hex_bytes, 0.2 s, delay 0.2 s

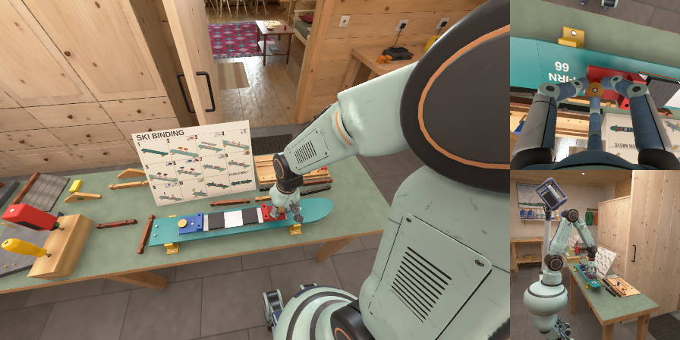R 93 585 284, 1 100 0, -98 1 19, 21, tips 0 -19 146, 16 8 146, -16 9 146. Base. Head -9 52. Camera 678, 0 78 62, 100 0 0

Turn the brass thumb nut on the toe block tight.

800800800801804A7BF4F800800800800800800800800800800800800800800
